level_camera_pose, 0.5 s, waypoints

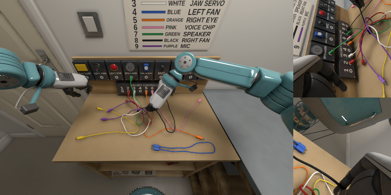R 16 355 276, -35 91 23, -56 0 -83, 0, tips 12 44 124, 17 50 125, 5 36 71. L -267 296 313, -24 91 35, -81 1 -58, 11, tips 14 -29 124, 15 -65 125, 6 -43 74. Base. Head 0 46. Camera 494, 0 72 70, 100 0 0
R504589319465591523444500417000t500500500i500500500m500500500 L433574328476591535419501442011t500500500i500500500m500500500 B500500500 E500500

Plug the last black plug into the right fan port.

R490570329469591529432500426000t507528487i504476488m500499501 Lt500501500m500500499 E501500
